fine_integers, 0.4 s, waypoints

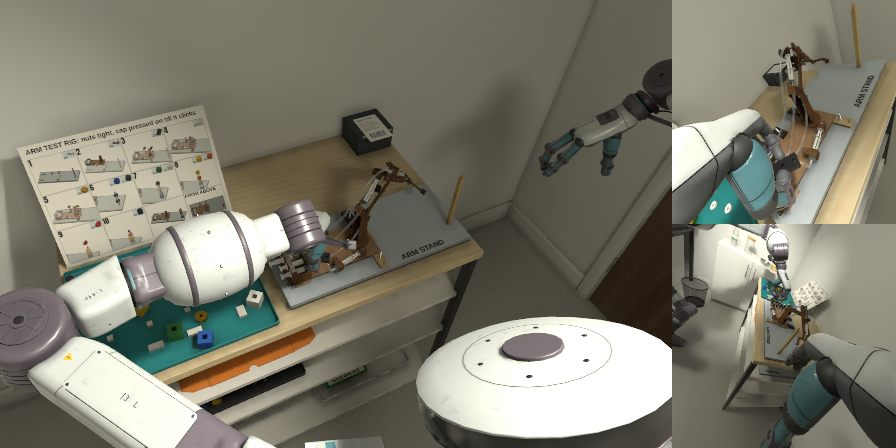R 805 -449 222, 0 1 -100, 9 100 1, 119, tips 21 -14 152, 30 130 154, 6 130 155. L 678 183 100, -2 0 -100, -98 18 2, 8, tips 24 -38 133, 26 -76 135, 9 -56 78. Base. Camera -36 240 1015, 66 -9 -75, -10 -99 4
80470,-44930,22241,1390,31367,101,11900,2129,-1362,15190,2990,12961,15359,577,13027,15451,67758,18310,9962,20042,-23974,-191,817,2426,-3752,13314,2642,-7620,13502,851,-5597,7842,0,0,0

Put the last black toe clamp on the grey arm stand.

80460,-44933,22223,1392,31372,107,11900,2125,-1353,15192,2996,12954,15362,572,13023,15453,68899,10992,9864,14336,-27640,-155,0,2544,-5061,12747,2871,-6361,12875,853,-5601,7833,-9,8,1
